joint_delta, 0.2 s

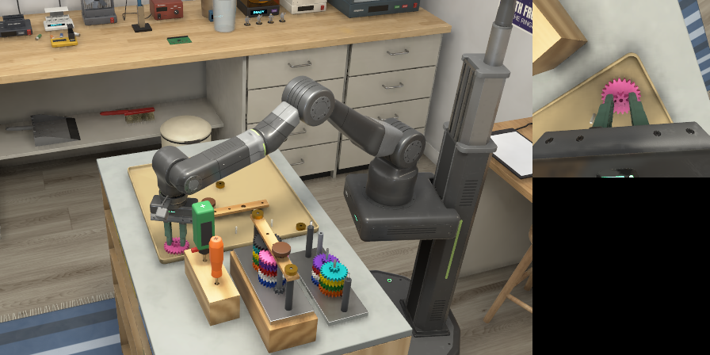R joints -29 65 35 1 82 -48, 692 293 28, 0 0 -100, 98 -22 0, 23. Torso joints 393. Base. Camera 657 1629 1084, -12 -83 -55, -99 12 3

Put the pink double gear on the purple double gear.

R500500500500500500477 B500500500
